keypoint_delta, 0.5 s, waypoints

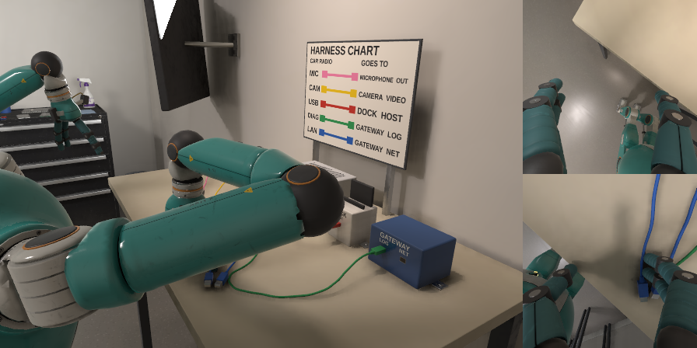R -149 412 683, -5 100 0, 99 5 -10, 95, tips 0 -56 145, 12 56 147, -12 56 146. L -520 267 1054, 12 97 23, 89 0 -46, 126, tips 0 75 145, 12 -74 147, -12 -74 147. Base. Camera 432, 0 31 95, 100 0 0

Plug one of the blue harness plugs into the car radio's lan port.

R489480498507500500492499501t500509500i500496500m500495500 L500500500
